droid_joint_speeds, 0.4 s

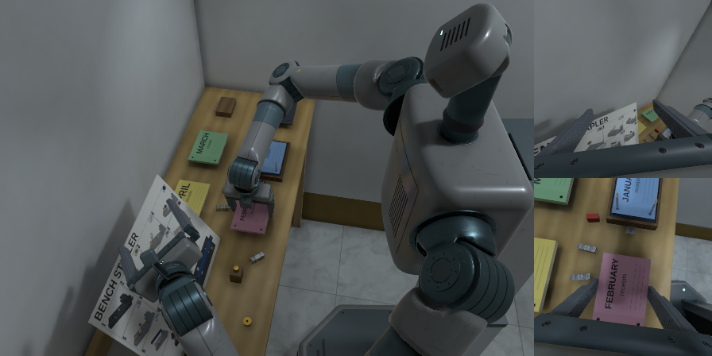R joints 51 46 -84 118 -126 100 -7, 438 -287 39, -5 -28 -96, -99 17 0, 104. L joints 37 30 -28 120 -113 58 18, 634 32 386, 46 -84 -29, -72 -55 43, 128. Torso joints 828. Base. Camera 369 611 1203, 2 -66 -75, -100 -2 -1

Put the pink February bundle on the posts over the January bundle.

[0.20, 0.17, 0.09, 0.27, 0.26, 0.17, 0.03, 0.22, 0.00, 0.00, 0.00, 0.00, 0.00, 0.00, 0.00, 0.00, 0.000, 0.000, 0.000, 0.000]
